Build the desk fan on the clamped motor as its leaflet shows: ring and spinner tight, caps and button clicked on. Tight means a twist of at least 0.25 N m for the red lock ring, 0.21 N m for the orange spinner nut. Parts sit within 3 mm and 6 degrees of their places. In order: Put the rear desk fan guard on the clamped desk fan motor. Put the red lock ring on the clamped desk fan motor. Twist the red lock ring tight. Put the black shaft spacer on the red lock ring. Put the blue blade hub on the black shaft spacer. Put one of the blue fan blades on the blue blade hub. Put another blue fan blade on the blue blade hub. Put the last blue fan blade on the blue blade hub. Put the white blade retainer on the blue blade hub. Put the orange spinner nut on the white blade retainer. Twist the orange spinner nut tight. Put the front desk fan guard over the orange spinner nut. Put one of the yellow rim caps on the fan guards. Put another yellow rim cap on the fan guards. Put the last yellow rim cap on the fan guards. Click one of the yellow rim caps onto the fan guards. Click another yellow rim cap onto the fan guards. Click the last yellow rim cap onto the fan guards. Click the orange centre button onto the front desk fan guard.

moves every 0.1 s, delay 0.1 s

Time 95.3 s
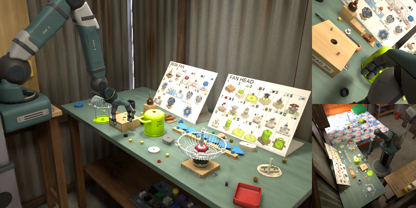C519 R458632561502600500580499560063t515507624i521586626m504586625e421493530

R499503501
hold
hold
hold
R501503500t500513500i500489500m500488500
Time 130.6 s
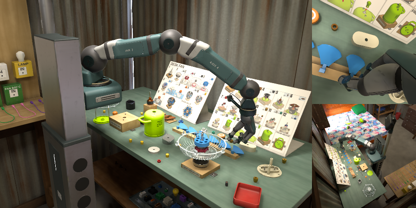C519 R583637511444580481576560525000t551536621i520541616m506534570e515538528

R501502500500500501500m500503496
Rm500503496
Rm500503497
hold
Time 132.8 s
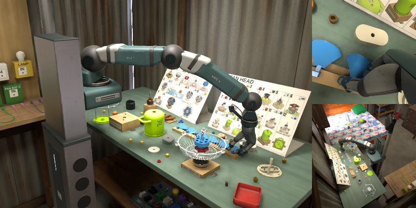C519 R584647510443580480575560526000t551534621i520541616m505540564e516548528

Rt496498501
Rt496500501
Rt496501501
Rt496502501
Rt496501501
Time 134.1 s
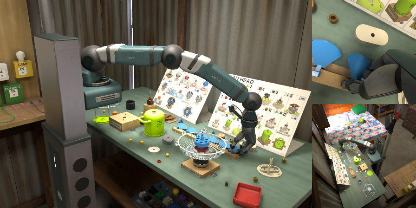C519 R584647510443580480575560526000t543534623i520542616m505540564e516548528

R500501500
hold
hold
R500500500
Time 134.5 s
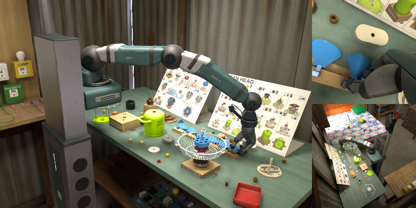C519 R584647510443580480575560526000t543535623i520542616m505540564e516548528

R500499500
R500496500
R500492500
R500488500
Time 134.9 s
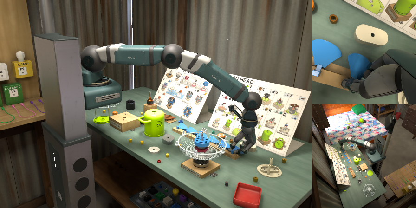C519 R584646510443580480575560526000t543536623i520543616m505540564e516546528

R500486500
R500483500
R500481500
R500485501
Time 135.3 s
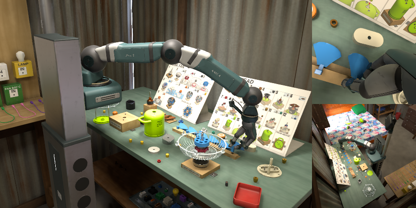C519 R584639510443580480575560526000t543536623i520543617m505540564e515541528

R500492500
R500497500
hold
hold
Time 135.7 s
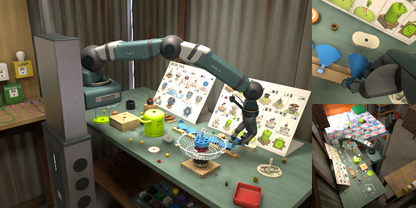C519 R584636510443580480575560526000t543536623i520543617m505540564e515539528

R498495499500504500500
R495489498500511499500
R488478495500524499500
R479467493500537500500
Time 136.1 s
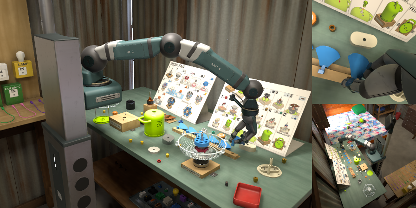C519 R582633510441580487578560516000t543536623i520543617m505540564e513532527

R468462493500547500500
R457463494500552500500
R448467496500554501500
R443472498501554501500
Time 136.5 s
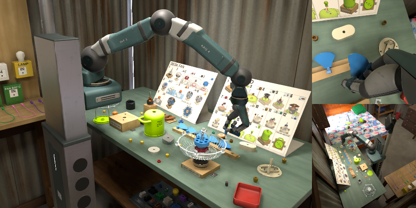C519 R567617509448581529570559461000t543536623i520543617m505540564e499505525

R441476501501554501500
R440479504501554501500
R439482506501553501500
R439484507501553501500
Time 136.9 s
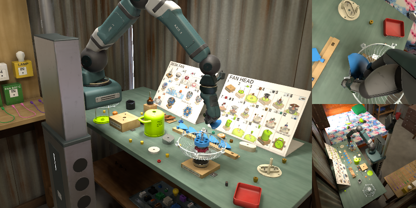C519 R542607511487580558519560422000t543536623i520543617m505540564e479484528

R443486507501552501500
R449488504501552501500
R465492495501552501500
R485497486501552501500
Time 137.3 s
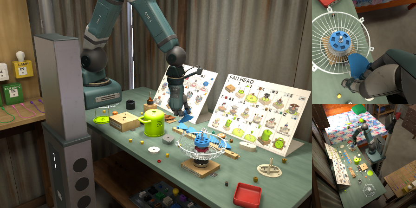C519 R521601512533580550458560432000t543536623i520543617m505540564e461474534

R509504478501550501500
R526510474501548501500
R531516475500543500500
R529519479500538500500
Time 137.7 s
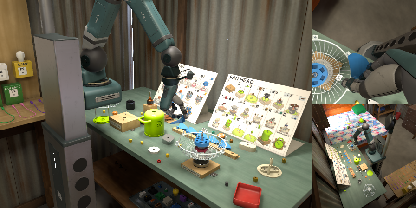C519 R526604501558580516423560479000t543536623i520543617m505540564e468478529

R521519486500530500500
R514516492500522500500
R507511496500513499500
R503506499500506499500
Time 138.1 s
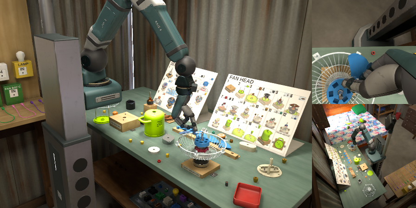C519 R535612495559580492421560512000t543536623i520543617m505540564e477484525

R501502500500502500500
hold
hold
R501503500
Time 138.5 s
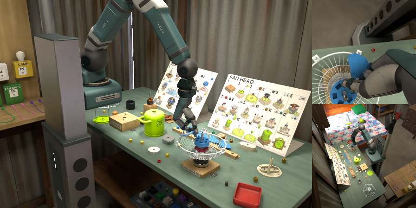C519 R535612495559580490421560514000t543536623i520543617m505540564e478485525

R502506500
R504509501
R504510501
R502508500
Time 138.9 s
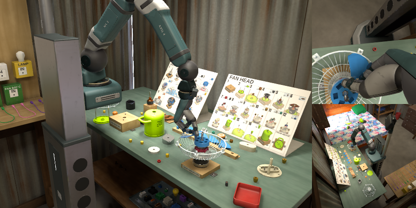C519 R536616495559580490421560514000t543536623i520543617m505540564e481487524

R501504500500499499500
R500502500
R500502500500500500500
R500503500
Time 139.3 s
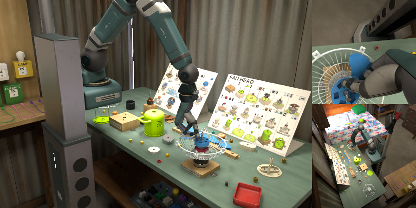C519 R537617495560580490422561513000t543536623i520542616m505540564e481487524

hold
hold
hold
hold
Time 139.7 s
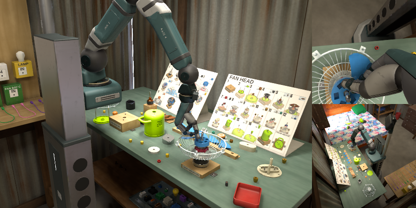C519 R537617495560580490422561513000t543535623i520542615m505540564e481488524

R499500500
R499497500
R499494500
R499493500
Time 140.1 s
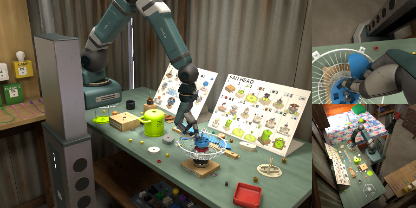C519 R537616495559580490421560513000t543536623i520543616m505540564e481487524

R498493500
R498495500
R498497500
hold
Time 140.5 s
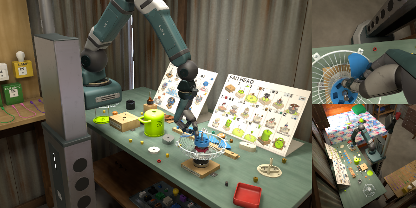C519 R536614495559580490421560513000t543536623i520543616m505540564e479485525

hold
hold
R502503500
R504506499
R504508499
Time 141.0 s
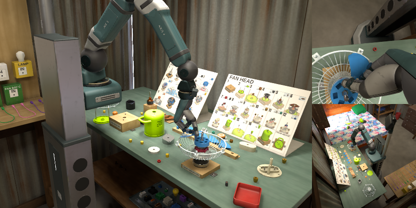C519 R536615495559580490421560513000t543536623i520543616m505540564e480486524

R503507500
R501505501
R500503501
hold
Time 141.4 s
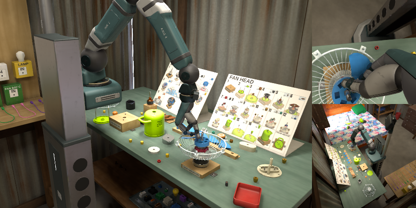C519 R537617495560580490421560513000t543535623i520542616m505540564e482488524

R500503500
hold
hold
hold
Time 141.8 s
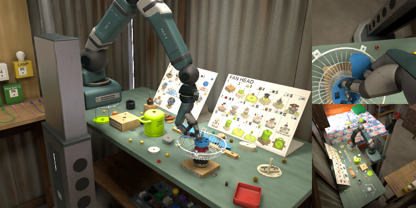C519 R537618495560580490421560513000t543535623i520542616m505540564e482488524

hold
R500501499
R501501499
R502502499
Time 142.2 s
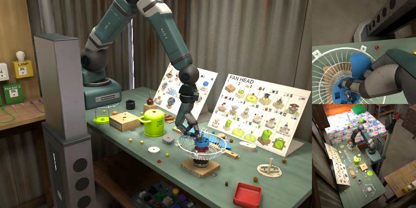C519 R537618494560580490421560513000t543535623i520542616m505540564e482488524

R502503499
R501503499t496500501
R501503500t497499501
R501503500
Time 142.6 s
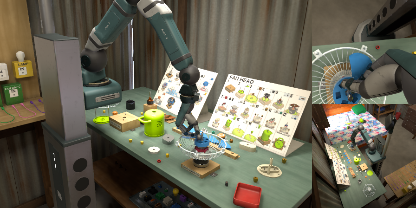C519 R538618494560580490421560513000t543534623i520541615m505540564e482488523

Rt497499501
hold
Rt500499500
hold
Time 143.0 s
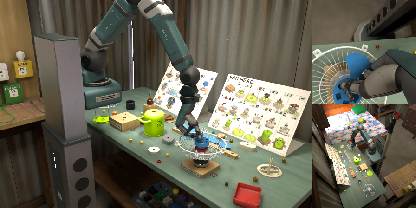C519 R538619494559580490421560513000t542532624i520542616m505540564e483489523

hold
hold
Rt500502499
Rt500503499
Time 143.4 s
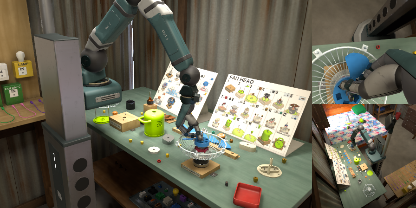C519 R538619494559580490421560513000t543532624i520542616m505540564e483489523

Rt500505499
hold
hold
hold
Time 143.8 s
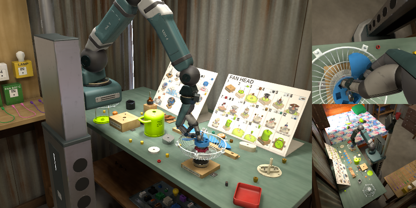C519 R538619494559580490421560513000t544535623i520543616m505540564e483489523

hold
Rt503500499
Rt501501499
hold
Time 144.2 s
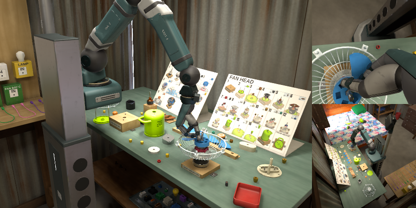C519 R538619494559580490421560513000t546536622i520543616m505540564e483489523

Rt501501499
hold
Rt501499500
Rt502499500
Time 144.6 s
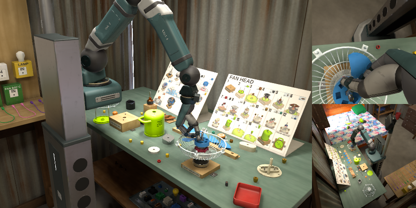C519 R538619494559580490421560513000t547536621i520542616m505540564e483489523

Rt505500499i500501500
Rt504500499
R499499501
R499496501
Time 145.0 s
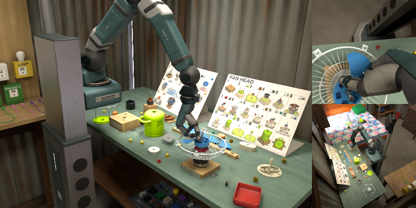C519 R538619494559580490421560513000t551536620i520543616m505540564e483489523

R500492500
R500493496
R500495492500501500500
R500500492500502500500
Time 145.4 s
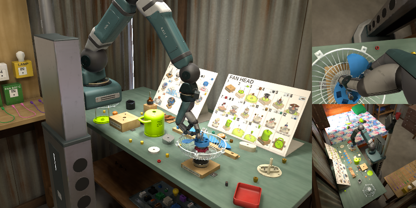C519 R538616493559580489421560514000t551535620i520543616m505540564e481487523

R500504495
R500506498
R500505499
hold
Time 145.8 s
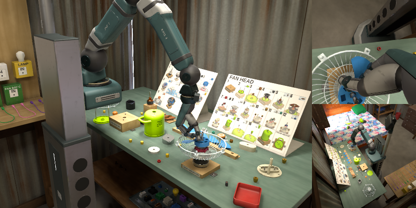C519 R538618491559580489422560515000t551535620i520543616m505540564e482489522

R500501500
hold
hold
R500497500i500501501
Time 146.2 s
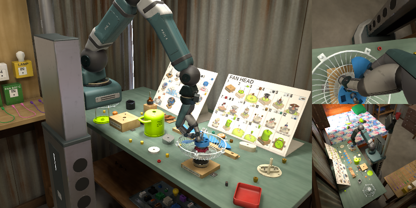C519 R538618491559580489422560515000t551535620i520542615m505540564e482489522

R501493500500499500500
R501486501500494500500
R503481503500487500500
R508481506500474500500
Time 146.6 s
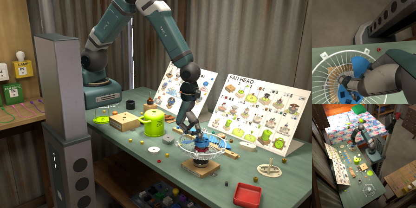C519 R538613492560580495421560507000t551536620i520543616m505540564e479486524

R513485510500461500500
R518491513500453500500
R522496515500448500500
R525500517500446500500
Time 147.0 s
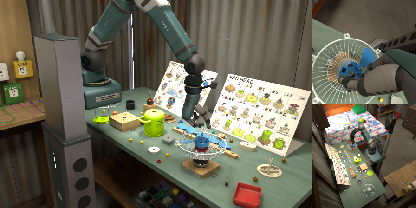C519 R545608499550580533434560456000t551536620i520543616m505540564e480486525

R526501518500446500500
R527502519500445500500
R528504519500444499500
R529508521500443499500
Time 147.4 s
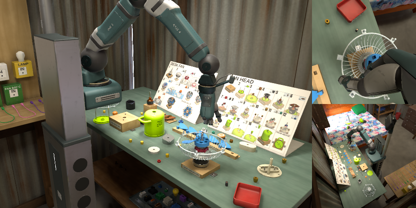C519 R556609508509580560488560421000t551536620i520543616m505540564e488493526

R529512522500443500500
R527518522500443500500
R525523521500444499500
R522528519500444499500
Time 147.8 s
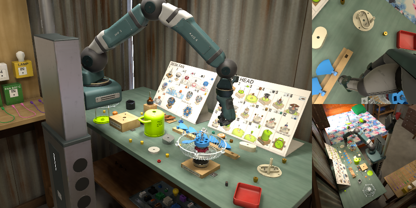C519 R566616517460579546552561440000t551536620i520543616m505540564e500505528

R518532516500444499500
R514535513500446499500
R511535511500449499500
R507529509500458499500
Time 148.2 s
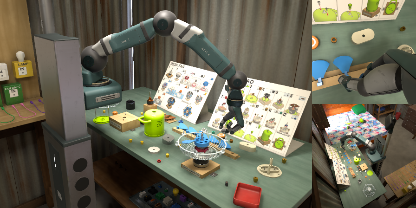C519 R572631521440580502580561497000t551536620i520543616m505540564e510520532

R505523507500467499500
R503515504500478499500
R501507502500489500500
R500502501500496500500
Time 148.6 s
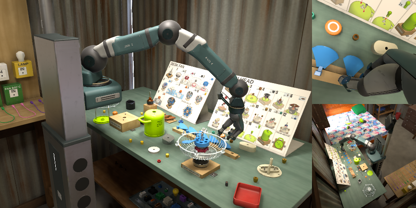C519 R573638522443580481576560525000t551536620i520543616m505540564e513526534

R500500500
hold
hold
R499504500
R499508500
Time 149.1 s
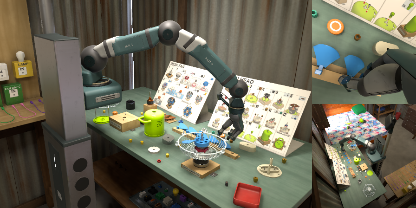C519 R573639522443580481576560526000t551536620i520543616m505540564e513526534

R498513499
R498517499
R499516499
R500511500
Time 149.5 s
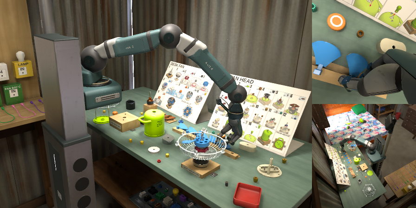C519 R573645522443580481576560526000t551536620i520543616m505540564e514530533

R500507500
R500504500500499500500
hold
hold
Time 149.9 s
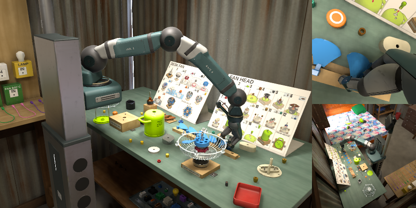C519 R573647522443580480575560526000t551536620i520543616m505540564e514532533

hold
R499500501t500499500
R499500502
hold
hold
